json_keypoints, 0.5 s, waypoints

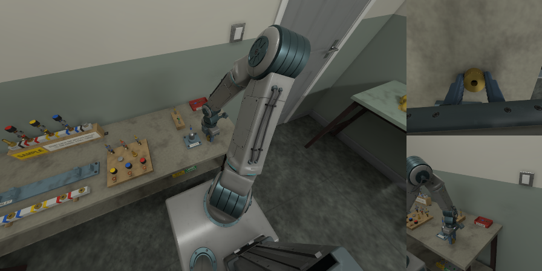R 406 -100 16, -1 1 -100, -99 -13 1, 33. Camera -9 121 664, 55 -24 -80, -40 -92 0
{"arm": {"points": [407.7, -100.5, 135.8, 432.3, -96.3, 15.6, 380.2, -103.3, 16.1]}}

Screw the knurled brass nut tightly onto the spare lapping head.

{"arm": {"points": [408.4, -99.5, 170.0, 416.6, -96.7, 49.8, 397.0, -101.1, 50.1]}}
